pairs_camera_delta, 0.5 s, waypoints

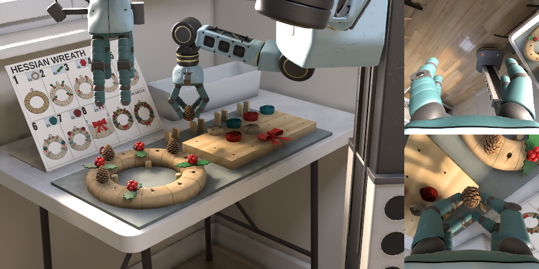R -36 -65 1841, 1 93 37, -100 1 0, 27, tips 18 -22 131, 19 21 131, -19 6 127, -19 -6 127. L -133 -79 1031, 1 93 37, -5 -37 93, 112, tips 19 66 131, 19 -66 131, -19 -66 131, -19 66 131. Base. Camera 754, -1 -93 -37

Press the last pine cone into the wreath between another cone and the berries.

R: position x=-130 y=+22 z=-53 rotation rx=-0.3 ry=-0.4 rz=+0.9 grip=-15 thumb thumb_x=+0 thumb_y=+15 thumb_z=-5 index index_x=+0 index_y=-24 index_z=-10 middle middle_x=+0 middle_y=-7 middle_z=-4 ring ring_x=+0 ring_y=+7 ring_z=-4 | L: position x=+0 y=+0 z=+0 rotation rx=+0.1 ry=+0.0 rz=+0.0 | base forward=+0 left=+0 turn_left=+0.0
